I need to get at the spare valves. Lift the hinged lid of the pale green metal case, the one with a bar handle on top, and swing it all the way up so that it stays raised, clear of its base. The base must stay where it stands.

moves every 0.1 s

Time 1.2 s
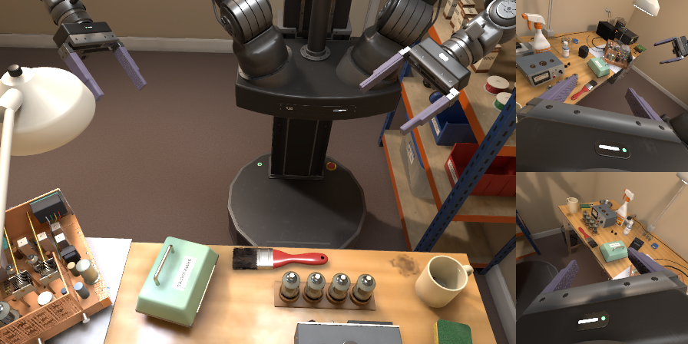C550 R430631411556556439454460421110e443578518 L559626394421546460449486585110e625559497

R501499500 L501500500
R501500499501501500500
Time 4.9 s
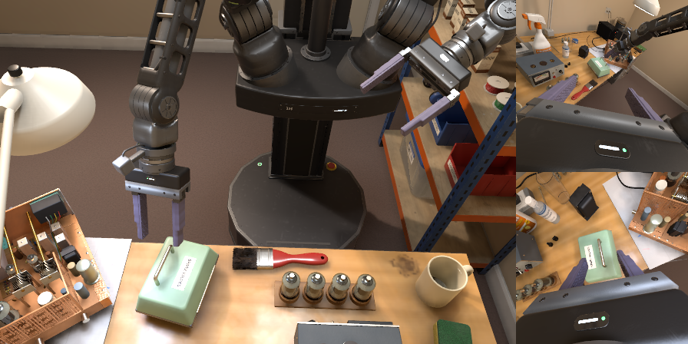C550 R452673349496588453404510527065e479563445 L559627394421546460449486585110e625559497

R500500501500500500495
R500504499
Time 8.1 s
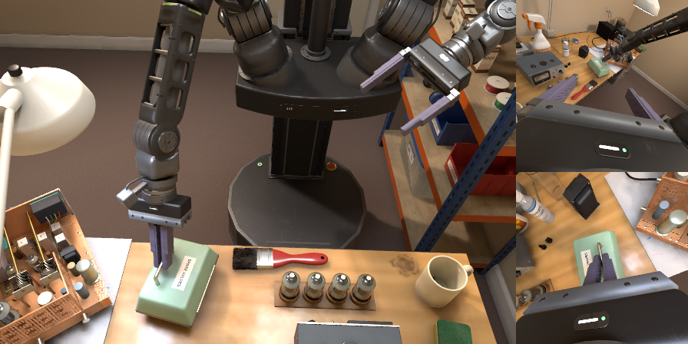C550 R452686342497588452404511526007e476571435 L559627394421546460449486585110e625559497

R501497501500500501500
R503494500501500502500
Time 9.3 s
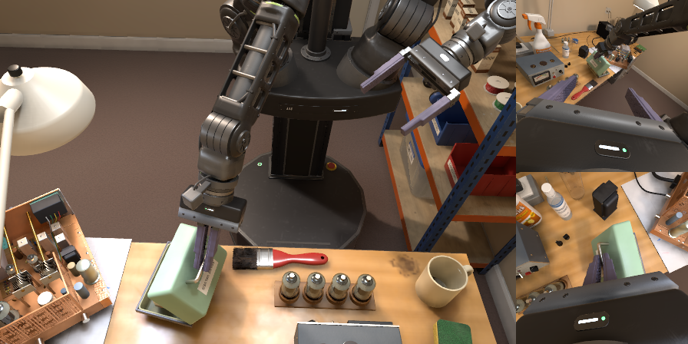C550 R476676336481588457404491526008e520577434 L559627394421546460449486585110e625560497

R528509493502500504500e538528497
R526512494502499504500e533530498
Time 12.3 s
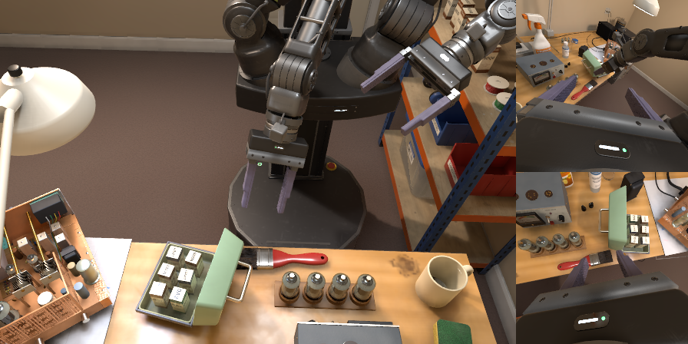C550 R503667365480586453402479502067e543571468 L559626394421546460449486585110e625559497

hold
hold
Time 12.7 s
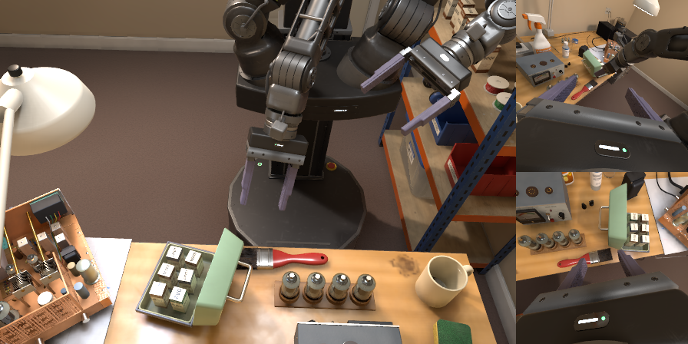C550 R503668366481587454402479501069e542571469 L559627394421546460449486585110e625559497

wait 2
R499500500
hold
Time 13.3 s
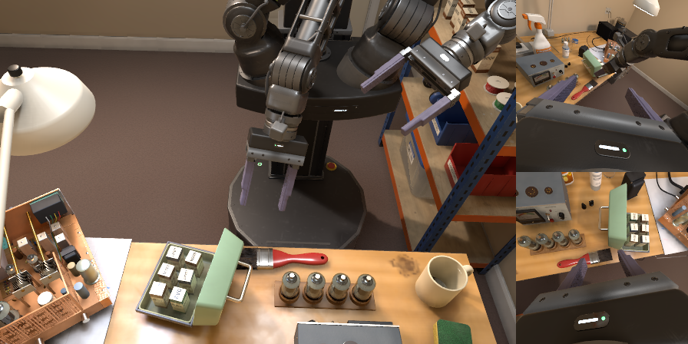C550 R502668366481587454402479501069e542571469 L559627394421546460449486585110e625559497

hold
hold
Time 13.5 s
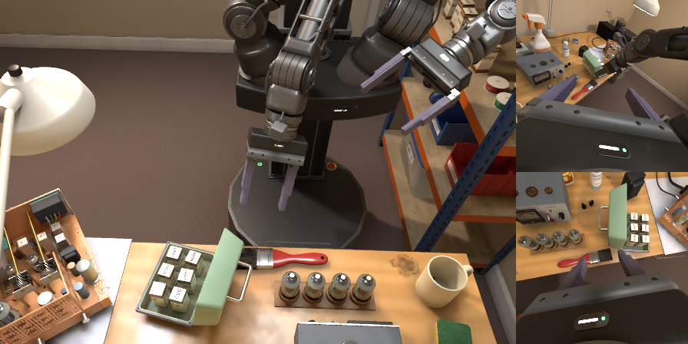C550 R503668366481587454402479501069e542571469 L559627394421546460449486585110e625559497

hold
hold
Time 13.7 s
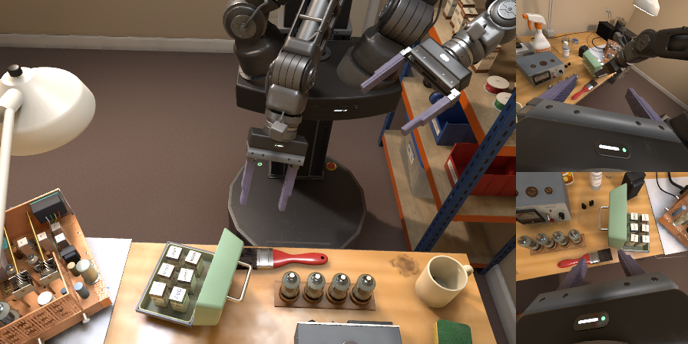C550 R503668366481587454402479501069e542571469 L559627394421546460449486585110e625559497

hold
hold
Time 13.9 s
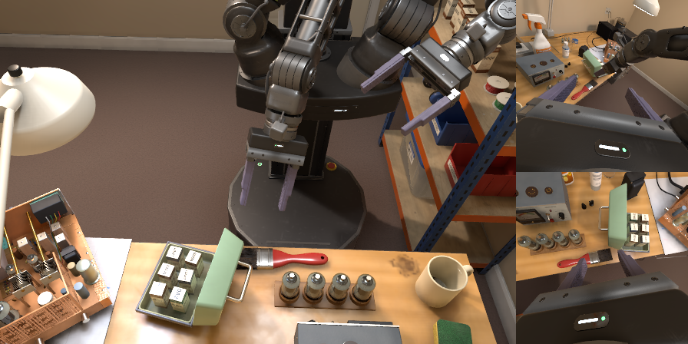C550 R503668366481587454402479501069e542571469 L559627394421546460449486585110e625559497

done
